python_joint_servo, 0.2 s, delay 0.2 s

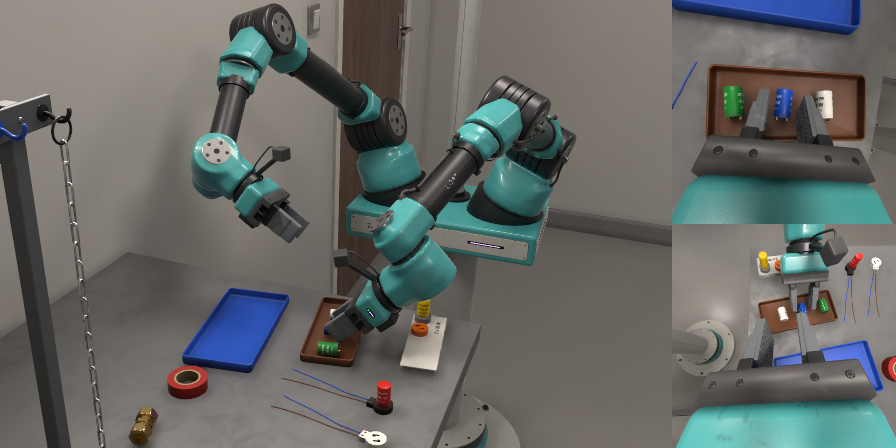R joints 7 44 88 -135 -60 -135, 722 -133 1018, 5 85 -53, 98 6 18, 32. L joints -11 64 59 33 52 85, 778 -22 880, 6 -73 -68, -100 -7 -1, 35. Camera 1857 362 1574, -86 -32 -40, -35 94 2
right.servo_j([0.129, 0.767, 1.529, -2.350, -1.046, -2.349])
right.gripper.move(0.032)
left.servo_j([-0.196, 1.117, 1.035, 0.581, 0.910, 1.478])
left.gripper.move(0.035)

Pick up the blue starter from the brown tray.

left.gripper.move(0.000)
